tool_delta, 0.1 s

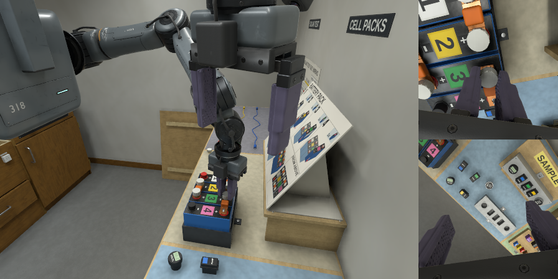R 33 110 249, 3 100 5, 73 1 -69, 94. L 42 432 513, 0 100 0, 82 0 -57, 22. Base. Camera 563, -1 45 89, 100 2 0

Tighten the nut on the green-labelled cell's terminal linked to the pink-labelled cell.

R500500500 L501501499500500559494 B500500500
